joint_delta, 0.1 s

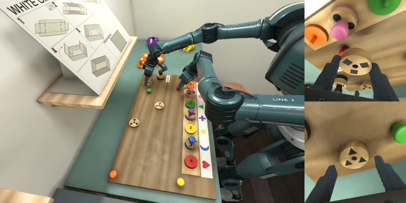R joints 75 25 -83 48 -109 67 -149, 669 -244 60, 29 -1 -96, 8 100 1, 64. L joints 84 -1 -97 87 -115 67 -128, 444 -152 114, 30 -28 -91, 68 74 0, 50. Torso joints 427. Base. Camera 482 496 658, 15 -67 -73, -99 -16 -6

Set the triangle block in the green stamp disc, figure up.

R500500500501500500501500 L494441500453527476408490 B500500500
